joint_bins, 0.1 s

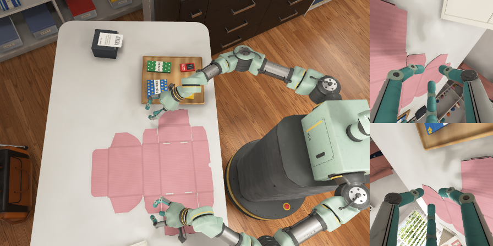R joints 84 34 -77 72 -135 64 70, 765 -207 945, 70 18 -69, -56 74 -36, 35, tips 0 -26 146, 22 13 147, -22 13 147. L joints 75 31 -57 73 -148 81 56, 754 221 944, 66 -18 -73, 57 74 34, 35, tips 0 26 147, 22 -12 147, -22 -12 147. Torso joints 284. Base. Camera 737 285 2100, -9 -35 -93, -99 6 8

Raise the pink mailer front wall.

128 128 128 128 128 128 128 64 128 128 128 128 128 128 128 128 128 128 128 128 129 128 128 128 64 128 128 128 128 128 128 128 128 128 128 125 137 127
